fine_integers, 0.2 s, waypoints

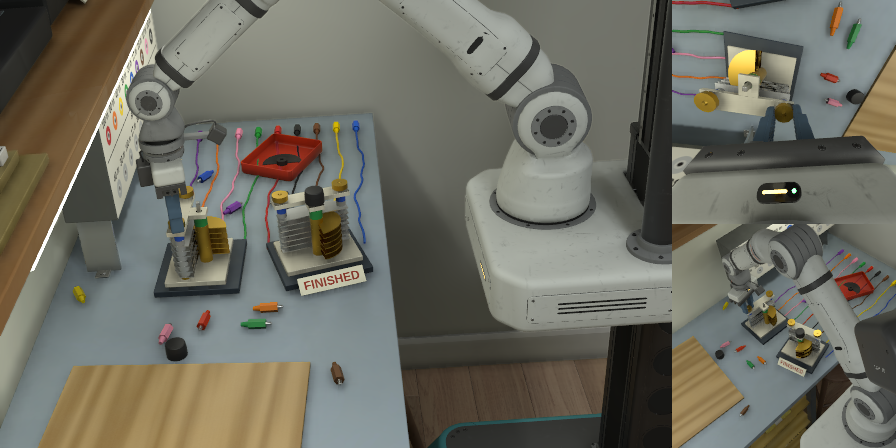R 648 -29 137, 0 0 -100, -22 98 0, 25. Base. Camera 374 1312 924, 1 -85 -52, -100 3 -6
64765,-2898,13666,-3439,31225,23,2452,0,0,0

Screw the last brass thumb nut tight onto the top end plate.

64670,-2905,13652,3674,31197,21,0,3,0,0
